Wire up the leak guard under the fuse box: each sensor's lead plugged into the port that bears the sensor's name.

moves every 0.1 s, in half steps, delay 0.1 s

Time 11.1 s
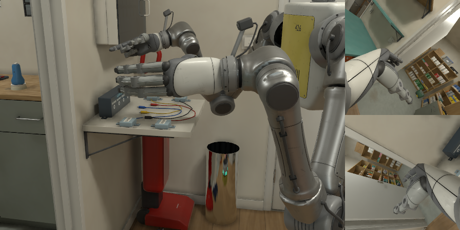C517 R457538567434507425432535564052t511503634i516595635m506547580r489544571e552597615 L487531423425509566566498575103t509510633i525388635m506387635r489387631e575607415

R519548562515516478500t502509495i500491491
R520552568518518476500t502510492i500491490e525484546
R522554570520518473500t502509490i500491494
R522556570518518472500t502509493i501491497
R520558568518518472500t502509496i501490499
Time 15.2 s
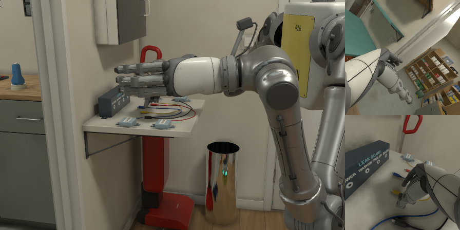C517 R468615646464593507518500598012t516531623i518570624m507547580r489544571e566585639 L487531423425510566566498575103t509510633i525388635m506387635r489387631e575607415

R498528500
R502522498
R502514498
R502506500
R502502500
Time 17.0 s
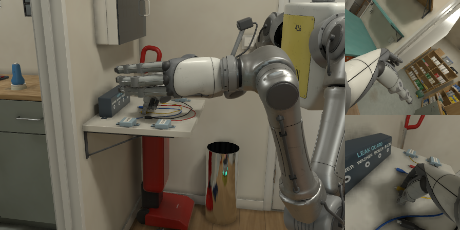C517 R467621646464593507518500598000t518540622i519562623m507547577r489544569e566587637 L487531423425510566566498575103t509510633i525388635m506387635r489387631e575607415

R500478500t501512495i502489494m500500497r500500497
R496468499t500509497i500491496m500500497r500500497
R490464497t501509497m500500497r500500497
R479458493t500509497m500500497r500501497e468482499
R467456489t501509497m500500497r500501497e456480495
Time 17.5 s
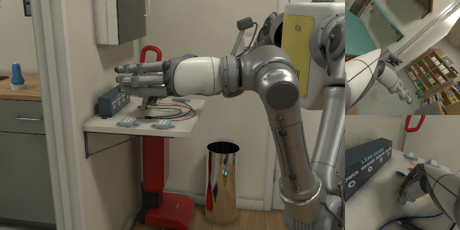C517 R464614646464593507518500598000t518540622i519562623m507547572r489544564e562584638 L487531423425510566566498575103t509510633i525388635m506387635r489387631e575607415

R453464479500502500500t501509497i502490495m500500497r500501497e440486481
R440482467t501510496m500501497r500501498e432492466
R442498467t501510496e439494463
R453508475t501510496r500501499e452496469
R470514483t500512495i502488493
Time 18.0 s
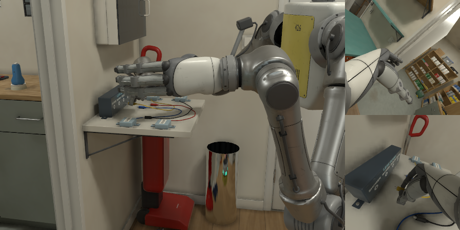C517 R451610640464593507519500598000t518540622i519562623m507548568r489546561e548582631 L487531423425510566566498575103t509510633i525388635m506387635r489387631e575607415

R481514491t501514494i503486492
R492508497t500509497i502490495m500501499
R498500498500502500500t500509497
Rt500509497
R502498500t500510496
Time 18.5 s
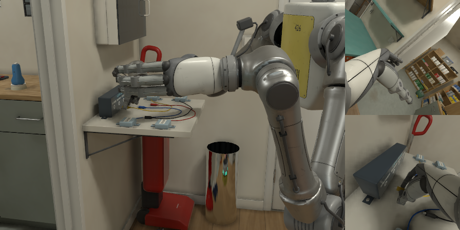C517 R447613638464593507520500598000t518539622i519562623m507549567r489546560e545582629 L487531423425510566566498575103t509510633i525388635m506387635r489387631e575607415

Rt500510496
Rt500510496
Rt500510497
Rt500510497
R502498500t500510496
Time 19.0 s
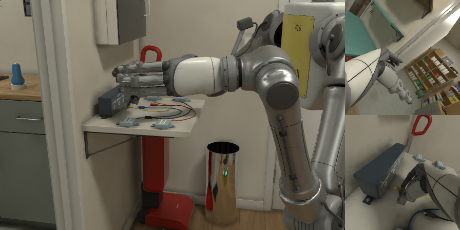C517 R447613638464593507520500598000t518539622i519562623m507549567r489546560e545582629 L487531423425510566566498575103t509510633i525388635m506387635r489387631e575607415

Rt500510496
Rt500510496
Rt500510496
R496496501t500510496
R481496505500504500500t500510496
R471498506t500510497
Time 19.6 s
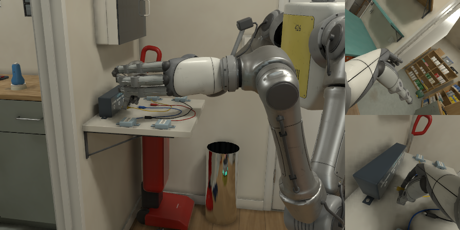C517 R446613639464593507520500598000t518539622i519562623m507549567r489546560e543581628 L487531423425510566566498575103t509510633i525388635m506387635r489387631e575607415

R473498504t500510497
R479498503500502500500t500510496
R485498504t500510496
R490496502t500510496
Rt500510496
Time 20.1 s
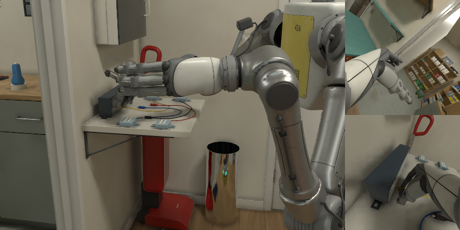C517 R440613640465593508523500597000t518539622i519562623m507549567r489546560e538579625 L487531423425510566566498575103t509510633i525388635m506387635r489387631e575607415

Rt500512495i502488494
Rt501515494i503486492m500500501
Rt501517493i503484491
R498498500t502526488i505476484m500499501
R492498501t503532483i504470478
